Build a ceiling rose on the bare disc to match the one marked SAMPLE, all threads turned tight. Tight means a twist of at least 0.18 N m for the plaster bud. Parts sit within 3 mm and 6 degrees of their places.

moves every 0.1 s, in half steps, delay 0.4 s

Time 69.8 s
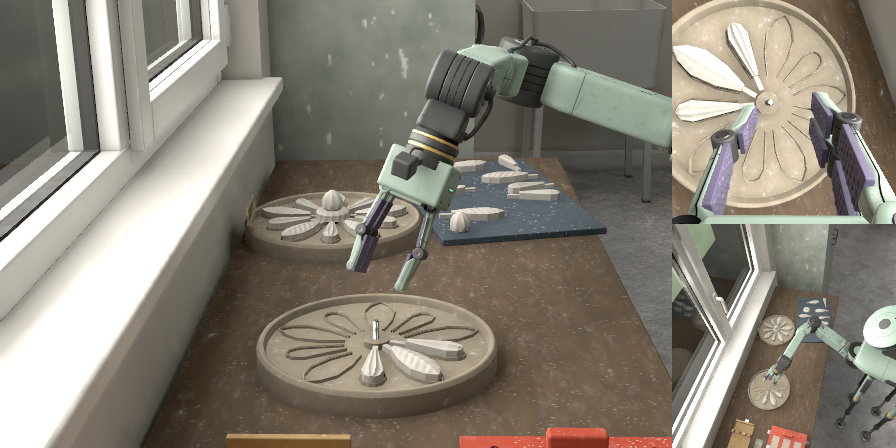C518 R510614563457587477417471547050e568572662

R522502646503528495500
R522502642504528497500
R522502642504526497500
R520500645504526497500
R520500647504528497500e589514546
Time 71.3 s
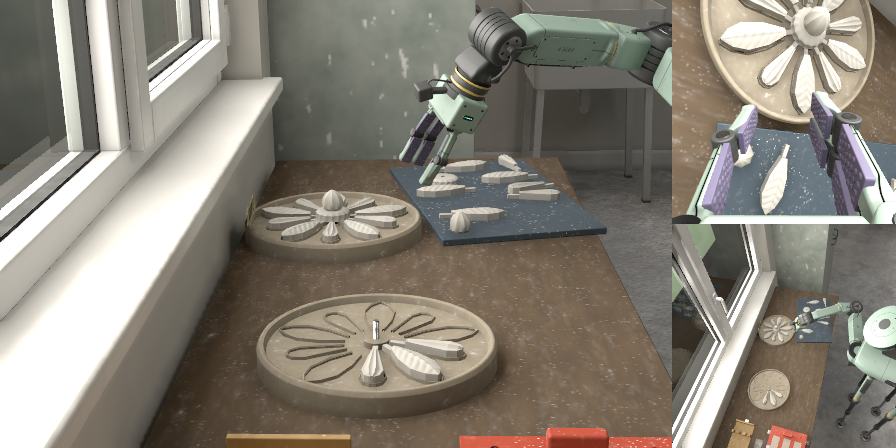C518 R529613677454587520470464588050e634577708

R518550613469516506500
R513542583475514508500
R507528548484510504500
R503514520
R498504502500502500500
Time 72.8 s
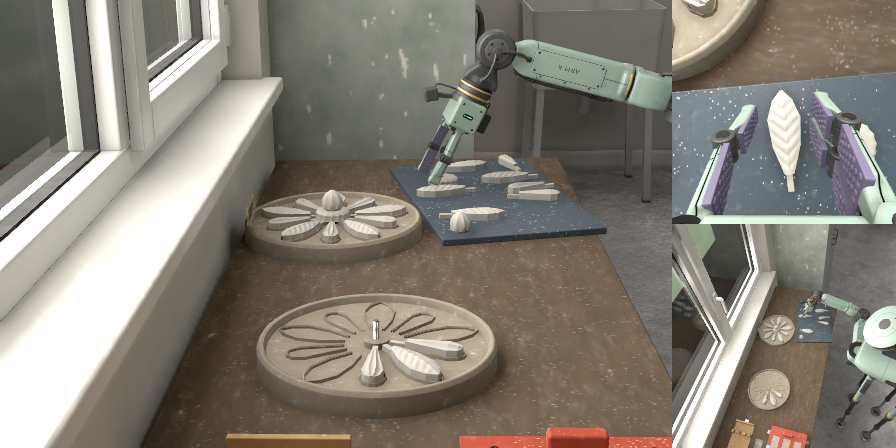C518 R537631725455589497492500600050e650599711

hold
hold
R500500500500500500478
hold
hold
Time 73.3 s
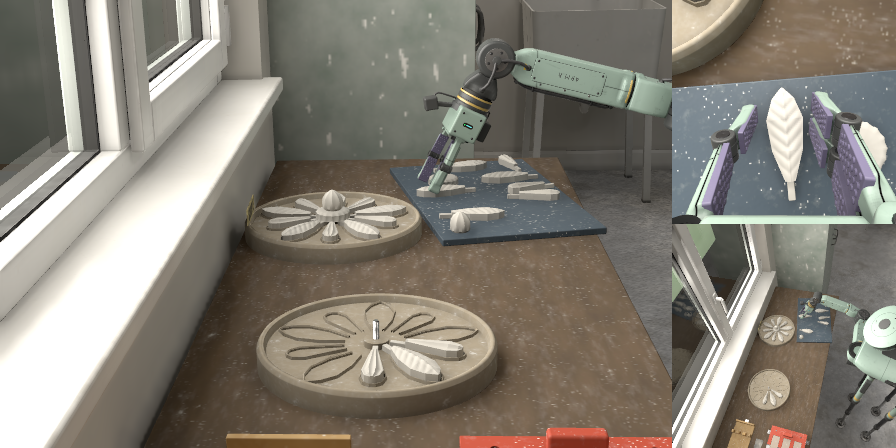C518 R537634724455589497492500600050e650601711

hold
hold
hold
hold
hold
R500486500500500500490
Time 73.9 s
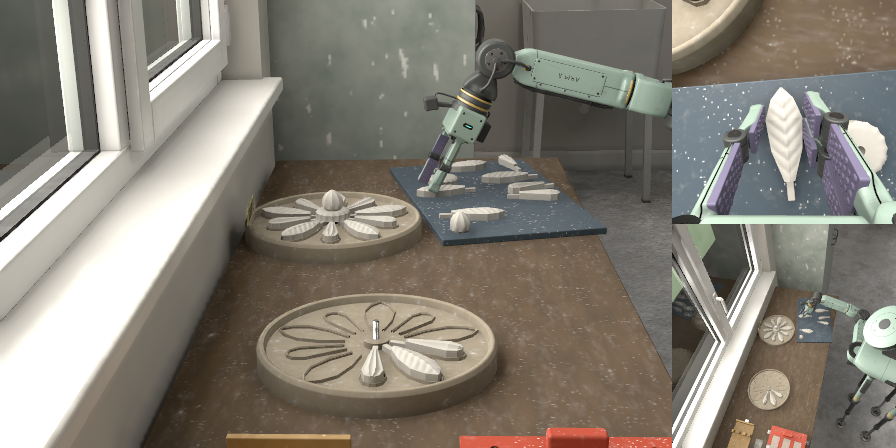C518 R537634725455589497492500600035e650601711

R500470500
R499452494502500500500
R496444482508498499500e490472501
R487438451518496498500
R481438418528496496500
R474446388536496497500
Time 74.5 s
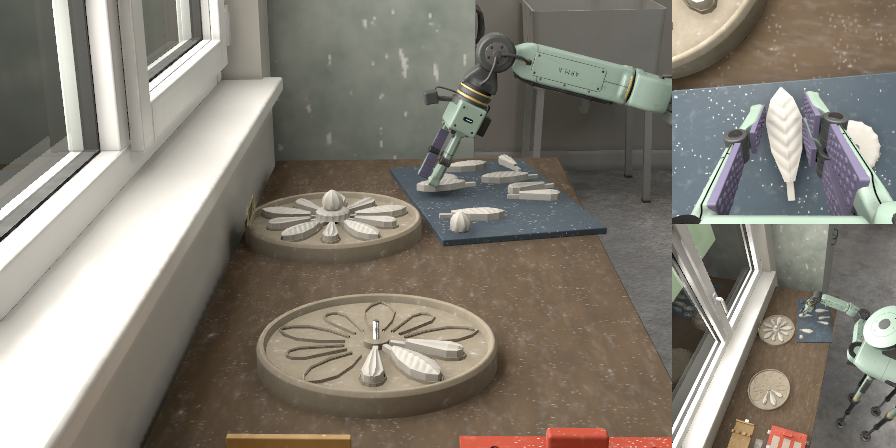C518 R537630724455589497492500600035e650600711

R470460373534494499500
R467478365526492500500
R466490359518490501500
R469496363506486503500
R468498359497484505500
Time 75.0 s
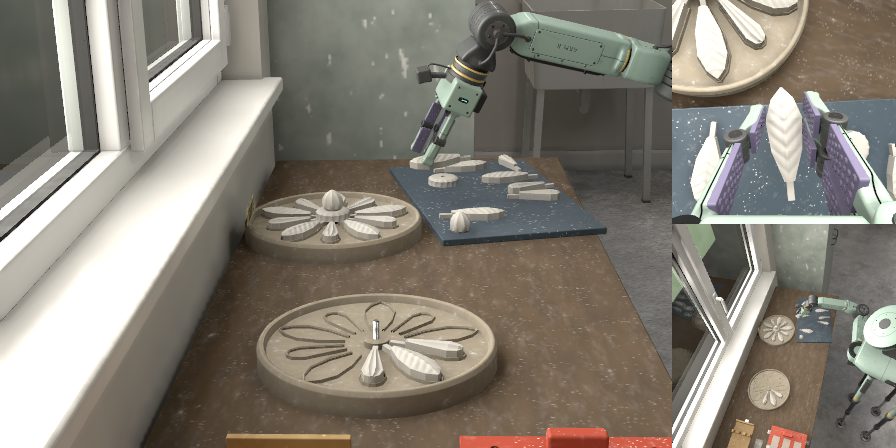C518 R532615705457589515489478597034e645586711

R469500361492482503500
R468500357490482501500
R469500361490482501500
R467500361490482501500e410500464
R467500361490482503500e409504458
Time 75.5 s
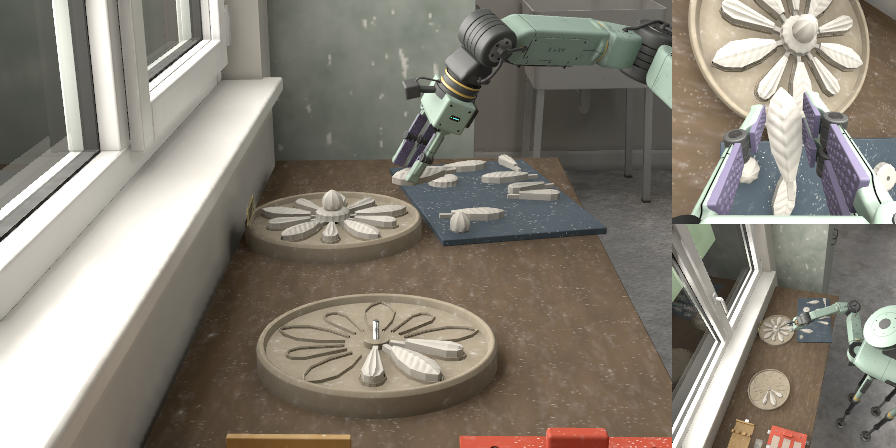C518 R523613669453586519479468592034e628575707

R466500359490484503500
R468498359490484501500
R469500361492482501500
R469500361492482503500
R468500359492482503500
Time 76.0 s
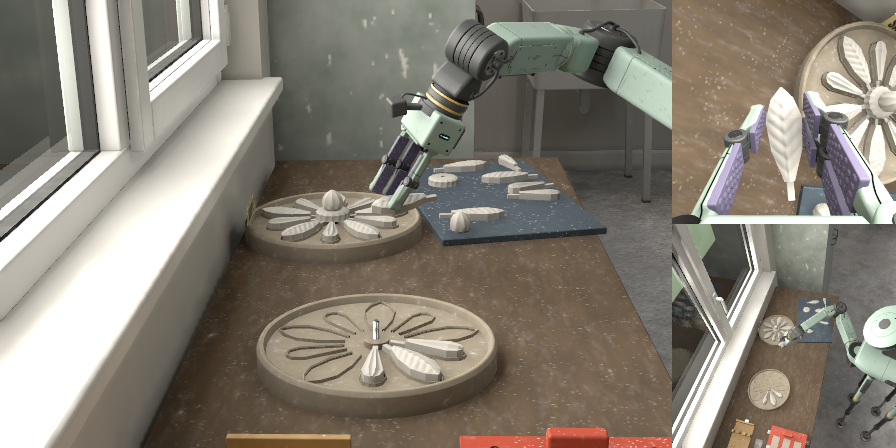C518 R514613632450586504465475590034e605574699

R468498357492484501500
R468498357490484499500
R469500363490482497500
R469504361489480493500
R469512363488482489500
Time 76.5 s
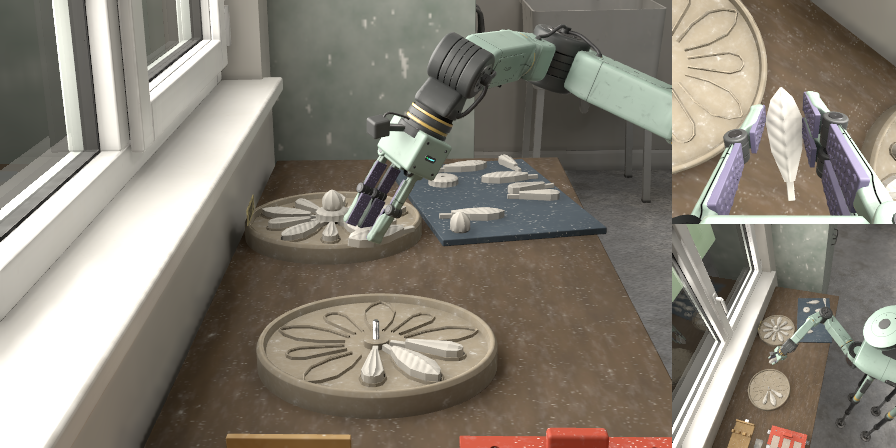C518 R505613595449586491452480585034e582572681

R469524363490482487500
R470534373492482489500
R474542382492484489500
R481542422495488495500
R488538455497492496500
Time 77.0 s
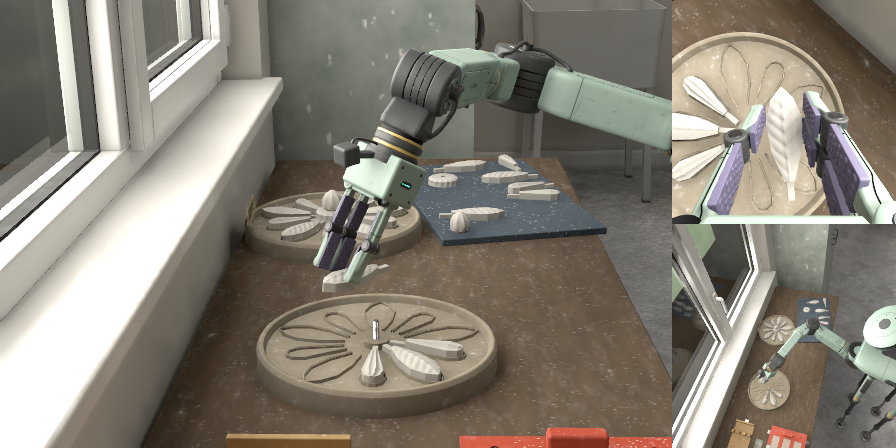C518 R497615558458588476438492578034e564575655

R494526485
R497514496
hold
hold
hold
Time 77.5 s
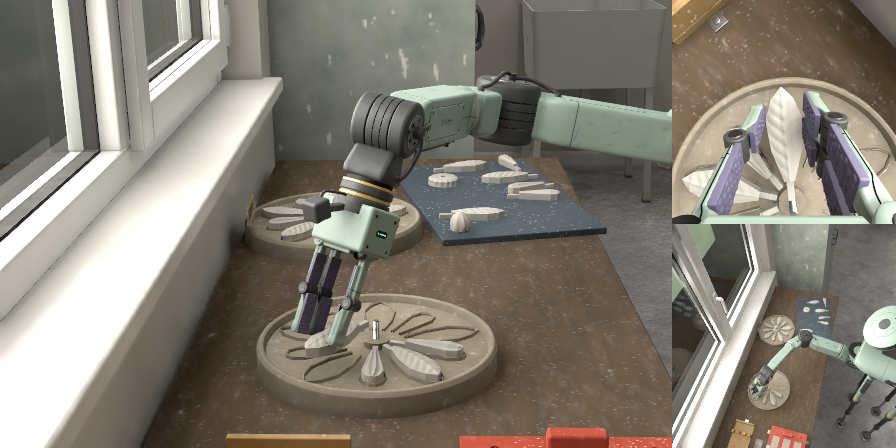C518 R492624536468589469429499570034e556583633

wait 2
R500512502
R500522502
R500526502
R500522502
R500514502
R500510500
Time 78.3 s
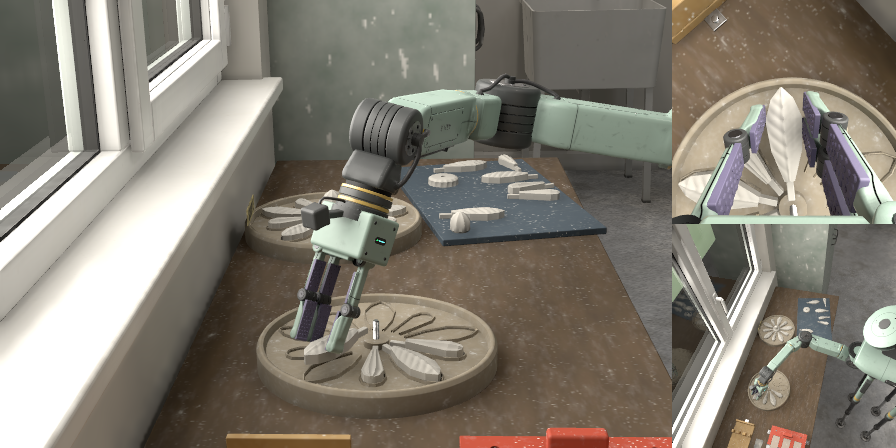C518 R492626536468589468429499570034e556584633

hold
hold
hold
R500500500500500500510
hold
